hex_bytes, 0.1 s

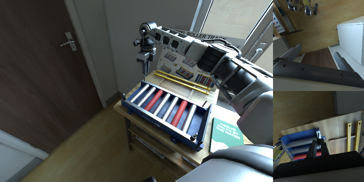R 52 321 506, 0 100 0, 59 0 81, 14. L -428 108 84, 0 100 0, -92 0 -39, 110. Base. Head -23 44. Camera 448, 0 69 72, 100 0 0

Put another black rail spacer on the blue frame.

80A7FE80F800800800FFF800800800800800800000800800800800800
